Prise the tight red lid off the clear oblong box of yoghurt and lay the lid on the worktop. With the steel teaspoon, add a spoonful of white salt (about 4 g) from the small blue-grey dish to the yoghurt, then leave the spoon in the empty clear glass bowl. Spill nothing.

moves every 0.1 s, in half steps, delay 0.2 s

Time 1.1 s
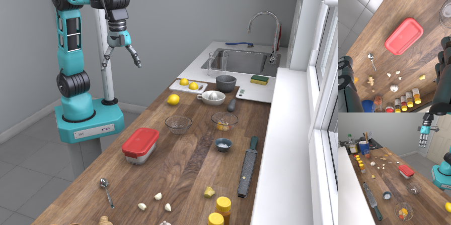C528 R457581500500600500591500541106t500436622i519562623m500562623r481562623

hold
R508516497500508500500
R519540492500520500500
R534572486500534500500
R547602480500548500500
R555620477500556500500
R555624477499560498500
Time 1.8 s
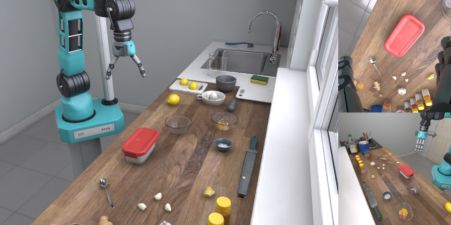C528 R463592498499600500597500524106t500436622i519562623m500562623r481562623

R548626482499560498500
R539628486499558498500
R525614490499544498500
R511590495499526498500
R502554499
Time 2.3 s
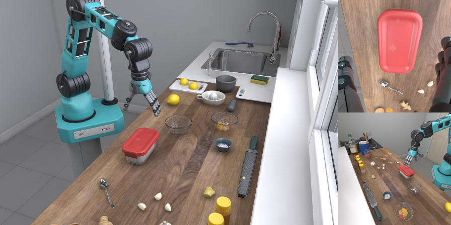C528 R475625493499600500596501472106t500436622i519562623m500562623r481562623

R500522500
hold
R500500500
hold
R499508498
R501520497
R504532495
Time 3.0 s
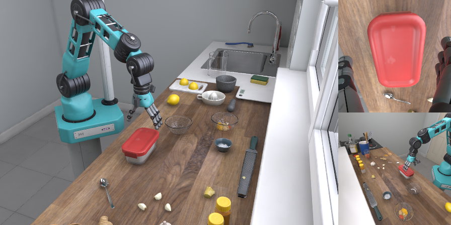C528 R476635492500600500594500465106t500436622i519562623m500562623r481562623

R504540495
R502542496
R501540497
R500530500
R500522500
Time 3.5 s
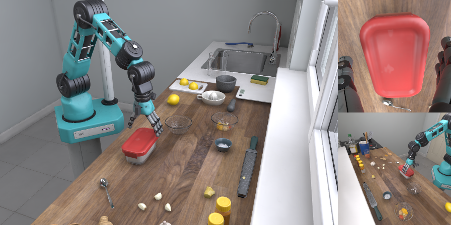C528 R476643491500600500594500465106t500436622i519562623m500562623r481562623

R500514500
hold
hold
hold
Rt500504500i500496500m500496500r500496500
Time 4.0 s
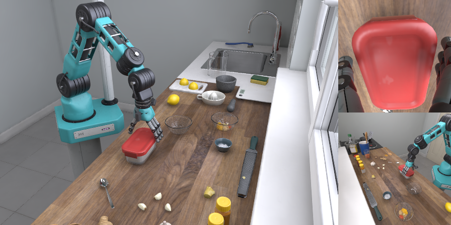C528 R476648491500600500594500465106t500436622i519562623m500562623r481562623

Rt500505500i500495500m500495500r500495500
hold
Rt500504500i500496500m500496500r500496500
Rt500503500i500496500m500496500r500496500
Rt500503500i500496500m500496500r500496500
Rt500503500i500499500m500501500r500499500
Rt500503500i500502500r500502500
Rt500505502i500497501m500496501r500497501
Rt500517503i500490502m500489502r500490502
Rt500529502i500483502m500483502r500483502
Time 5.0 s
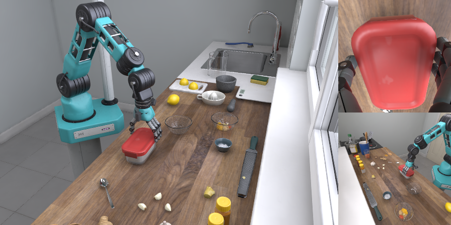C528 R476648491500600500594500465097t500445622i519556623m500556623r481556623

Rt500531501i500483502m500483502r500483502
Rt500531500
R500500500500502500500
Rm500483502r500483502
Ri500483502
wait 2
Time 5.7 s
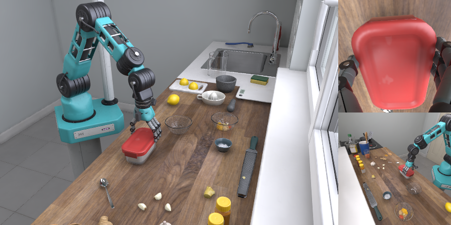C528 R476648491500600500594500465091t500447623i519553624m500553624r481553624

R500498500502500499500
R500496500503500498500
R499494498504500499500
R499492498506500498500
R499492498508500497500
R499490498509502496500
R499490498508502497500
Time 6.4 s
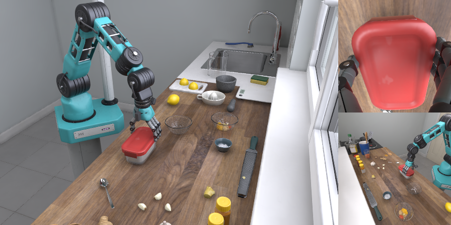C528 R476647491501600503594500465091t500447623i519553624m500553624r481553624

hold
R500500500502500499500
hold
R500500500
R500492500498500501500
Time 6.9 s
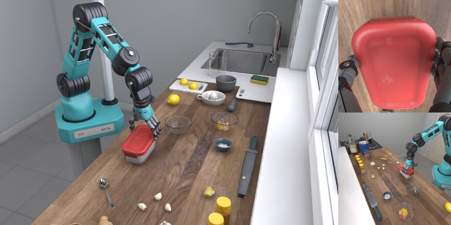C528 R476646491503600508593500464091t500447623i519553624m500553624r481553624

R501478502494500502500
R507462500491500504500
R518448495489500505500
R545458477491500504500
R580478458
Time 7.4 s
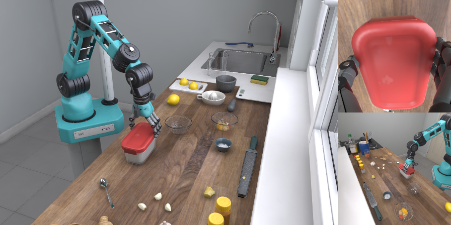C528 R477641491502600505593500464091t500447623i519553624m500553624r481553624

R603496445498500501500
R609500440
R598514445
R584534453
R558550468
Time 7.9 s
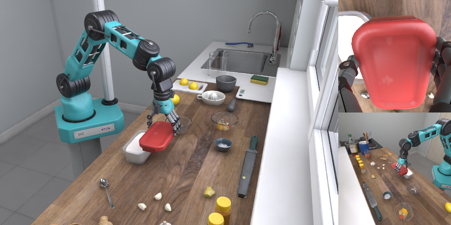C528 R497635480500600500593500464091t500447623i519553624m500553624r481553624

R530562484
R511566495
R502566499
R500556500
R500544500
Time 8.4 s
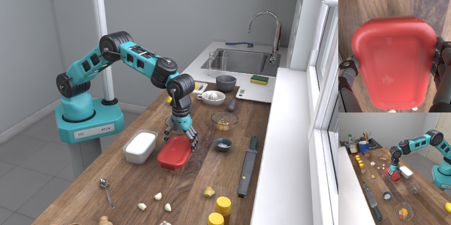C528 R510649473500600500593501464091t500447623i519553624m500553624r481553624

R500528500
hold
hold
hold
R500502500
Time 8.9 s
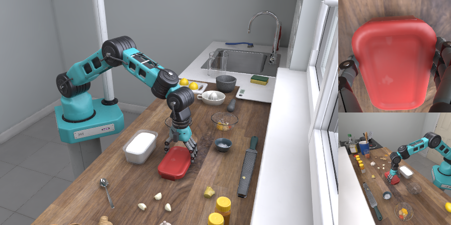C528 R510659473500600500593500464091t500447623i519553624m500553624r481553624

R500506500
R500508500
R500508500
R500508500
R500508500
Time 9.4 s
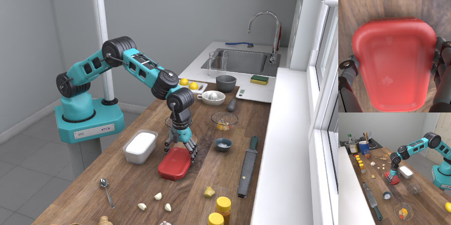C528 R510660473500600500593500464091t500447623i519553624m500553624r481553624

R500508500
R500500500
hold
hold
hold
hold
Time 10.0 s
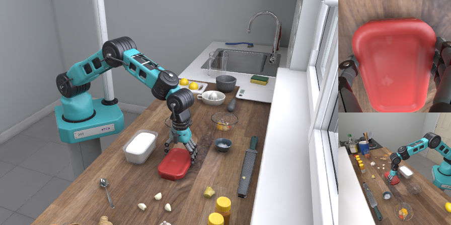C528 R510660473500600500593500464091t500447623i519553624m500553624r481553624

hold
Rt500528501i500484502r500484502
Rt500523502i500496501m500487502r500496501
Rt500508503i500508499m500496502r500508499
Rt500497502i500522492m500505501r500518495
Rt500491499i500523491m500506500r500528487
Ri500519490m500506499r500520490
Rt500493498i500512492r500512492
Rt500494498i500509493r500508494
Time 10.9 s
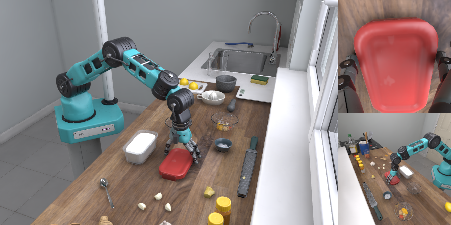C528 R510660473500600500593500464102t500443624i519574617m500560624r481575616

Rt500496499i500507495
R500494500t500501499m500498500
R500470500t500506500m500494500
R496440498500502500500t500509500m500491500
R485414489500516500500t500511500m500490500
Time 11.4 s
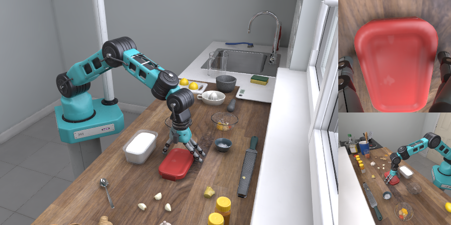C528 R510659473500600500593500464106t500438622i519586608m500561623r481586608

R471410476501532502500t500510500m500490500
R458434463501550502500t500508500m500489500
R445466455502562503500t500506499m500489495
R440486451502566503500t500506499m500489491
R442496450499566503500t500506497m500490488
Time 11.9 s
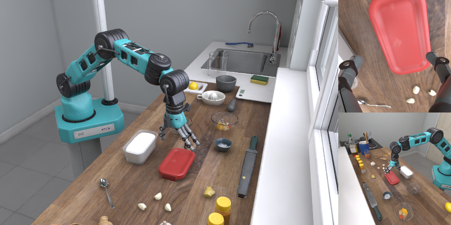C528 R503641467499600501580501440079t500451622i519586608m500545623r481586608

R439500450499568503500t500507494m500490490
R439500450501568504500t500508492m500490494
R439500450501566504500t500509489m500490497
R440500451499566506500t500510490m500490499
R439500450498566504500t500509493m500490500
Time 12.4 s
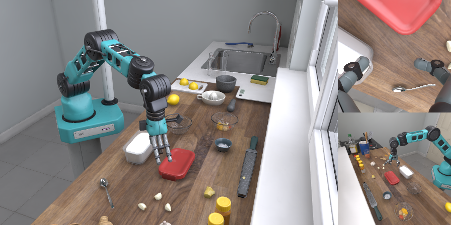C528 R488640454497600503531503405051t500461616i519586608m500528610r481586608

R440502451498566504500t500507497m500495500
R439502450499566506500t500506499m500495500
R440502451499568506500t500506501
R439500450498568504500t500508501m500497500
R439500450496566505500t500505500
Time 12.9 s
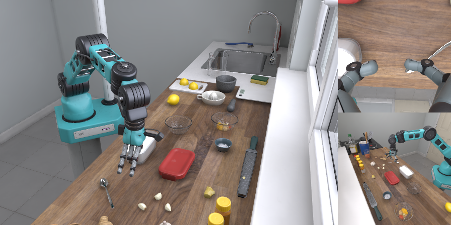C528 R472640440494600504470502405029t500473607i519586608m500517609r481586608

R440506451497566507500t500505500
R443516452497566507500t500504500
R448540456496562505500t500504500
R456564464496552505500t500501499m500497499
R475580481498530504500t500504497i500498502m500491496r500498502
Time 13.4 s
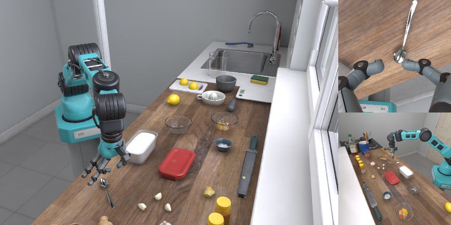C528 R456642427492600505421497439020t500480608i519586608m500515609r481586608

R493582493t500500499i500499500m500500499r500499500
R500564500t500501500m500503501
R500538500i500502498r500502498
R500514500t500501501i500502498r500502498
R500504500i500502498r500502498
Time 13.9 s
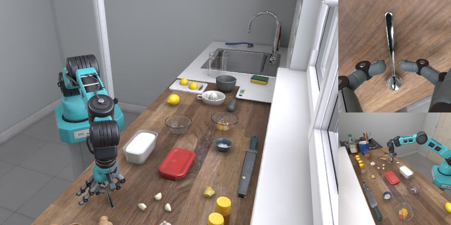C528 R452660424491599506411495455016t500483607i519583611m500513608r481583611

Ri500502498r500502498
Ri500502498r500502498
Ri500502498r500502498
R502504499500502500500
R503508498i500504496r500502498
R505510497500502500500r500502498
R503510498500502500500r500502498
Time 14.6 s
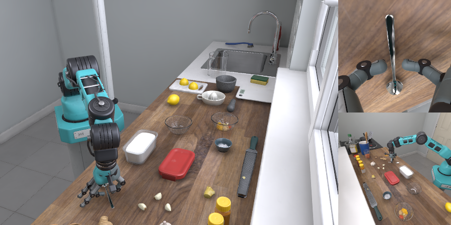C528 R452662423491599506410495456016t500483608i519581613m500515609r481581613

R502510499
R500508500
R500506500r500504497
R500506500
R500506500
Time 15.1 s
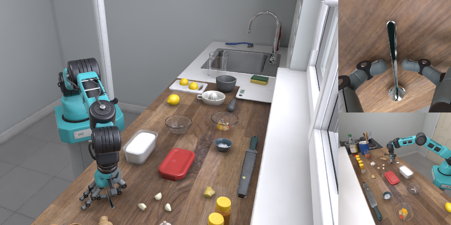C528 R453664423491599506410495457016t500483608i519582612m500515609r481580614

R500506500r500503497
R500508500r500503497
R500508500r500503497
R500498500
hold
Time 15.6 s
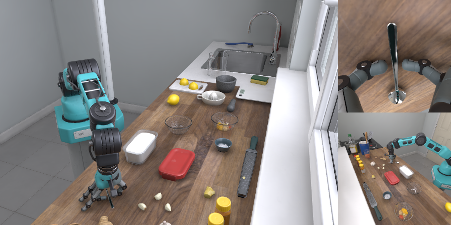C528 R453665423491599506410495457016t500484607i519582612m500515609r481583612

hold
R500502500
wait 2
Rt500503500m500497500
Rt500505500m500495500
Rm500495500
Rt500504500m500495500
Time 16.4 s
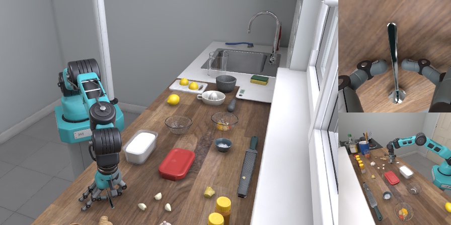C528 R453665423491599506410495457014t500485608i519582612m500514609r481583611

Rt500503500m500495500
Rt500503500m500495500
Rt500499500m500499500
Rt500506495i500503498m500489492r500502498
R500502500t500513490i500501500m500479482r500499500
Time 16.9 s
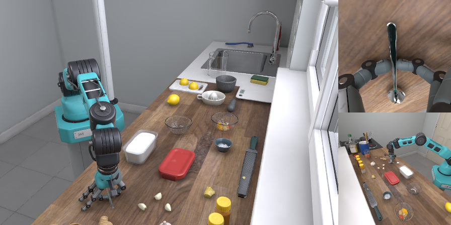C528 R453665423491599506410495457004t500489608i519582612m500508610r481583611

Rt500518485i500497502m500474475r500497503
R498504501t500516487i500494505m500477480r500496503
Rt500514491i500495504m500479484r500497502
R500504500t500512493m500481487
Rt500510495m500484490r500497502
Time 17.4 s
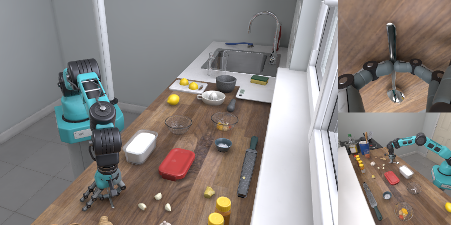C528 R453665423491599506410495457000t500491605i519579615m500505607r481578615

R501504502t500508496i500499500m500487493
R500502500t500505497i500500499m500491495r500499501
Rt500503498i500502499m500494497r500501499
R500504500t500501499i500504497m500498499r500503498
Rr500505496
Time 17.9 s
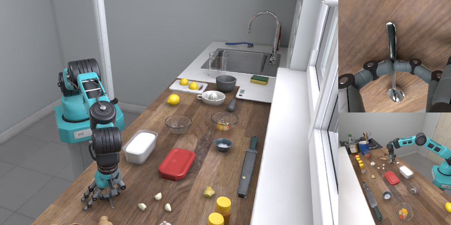C528 R453665423491599506410494457000t500491607i519577616m500505608r481576617

Ri500504497r500507495
hold
R500498500t500501500
R500496500
R500490500
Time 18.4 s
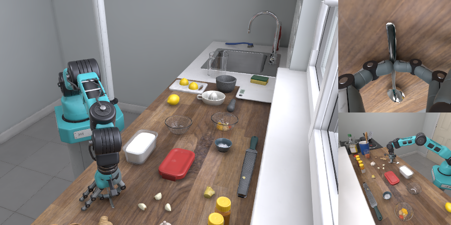C528 R453665423491599506410495457000t500491606i519582612m500505607r481582613

R500480500
R500466500t500503499i500501499m500497499r500501499
R500454500
R500454500
R500464500m500496499r500499501
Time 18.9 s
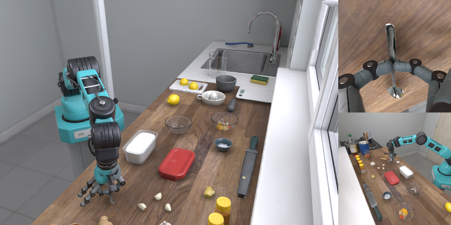C528 R453659423491599506410495457000t500491607i519582612m500505608r481583612

R500478500
R500490500
Rt500503498m500496498r500500499
R500500500
hold
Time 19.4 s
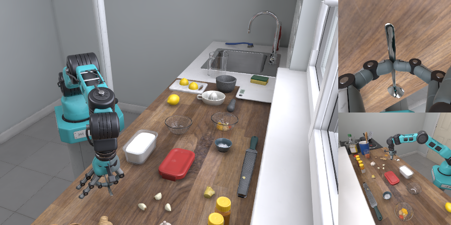C528 R453653423491599506410495457000t500491608i519581613m500505609r481582612

R501488502
R504466502
R525448512493504497500
R559446525482508495500
R585450539474508494500
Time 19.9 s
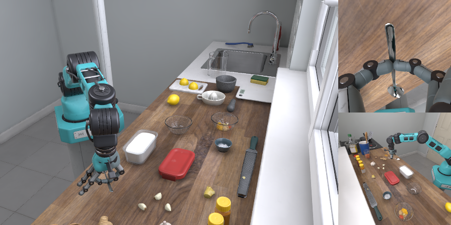C528 R454648423492600505410495457000t500491607i519581613m500505609r481579614

R596464546470510491500
R599470549469510490500
R600474551469510490500
R601474552469510490500
R599476553470510489500
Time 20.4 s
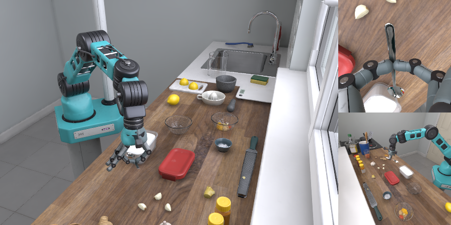C528 R476637434498598481406492466000t500491607i519581613m500505609r481579614

R598478554470510489500
R596478556470510489500
R597480557470510489500
R595480558472508488500
R597482560472508488500
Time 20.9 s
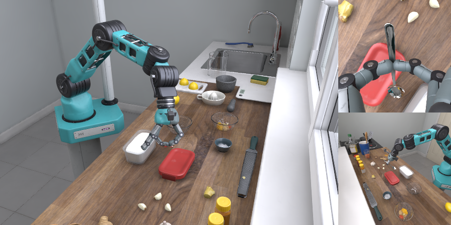C528 R502631448505589455403494477000t500491607i519581613m500505609r481579614

R595482561471508486500
R595486561471508486500
R594486559471508486500
R595490561471508486500
R592494561471506486500
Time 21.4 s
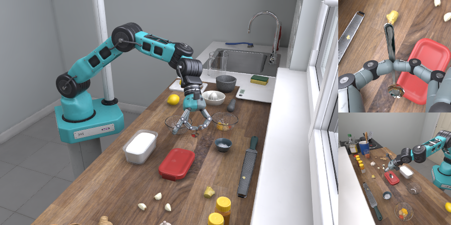C528 R527626464511574433401502485000t500491607i519581613m500504609r481579614

R579510552477504487500
R558532538486504493500
R535544520492502496500
R517544508
R503528501
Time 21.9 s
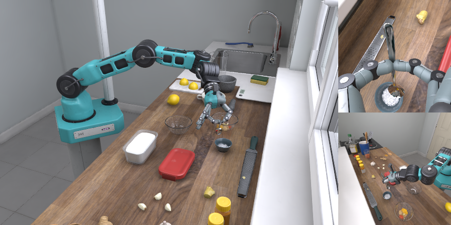C528 R547629477515558420401510489000t500491607i519581613m500504609r481579614

R500512500
hold
hold
R507512500496498498500
R513524498492496496500
R516530499491496494500
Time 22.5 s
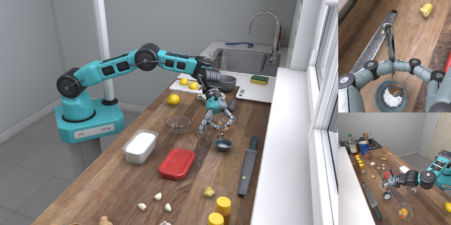C528 R548634477515557419401511489000t500491607i519581613m500504609r481579614

R516528499491496494500
R510522500
R504514499497498499500
R500508500
R499508498
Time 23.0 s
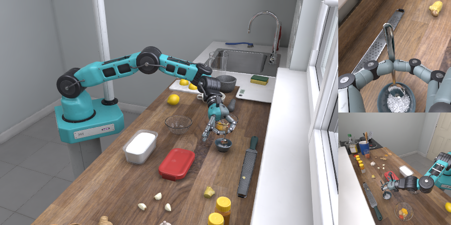C528 R552640477520551416402514485000t500492607i519581613m500504609r481579614

R499508496508500497500
R500510493515500497500
R500506490519500499500
R500508490522500500500
R499514488528500498500
